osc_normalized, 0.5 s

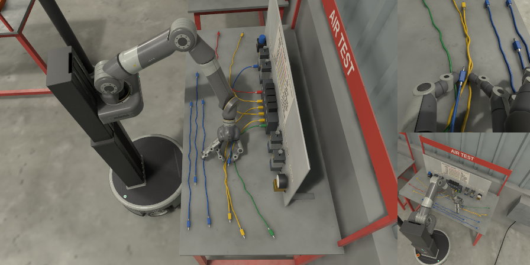R 508 -330 25, -18 -63 -75, -96 28 0, 20, tips 0 -23 176, 30 125 157, 0 21 178, -30 126 156. Base. Camera 343 -923 1368, 3 50 -87, 97 -21 -8

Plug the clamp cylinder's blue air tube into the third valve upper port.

[-0.001, 0.000, 0.013, 0.000, 0.000, 0.000, 0.43, 0.000, -0.081, -0.005, 0.000, 0.000, 0.000, 0.000, 0.059, 0.000, 0.000, 0.011, -0.024, 0.000, 0.000, 0.000]
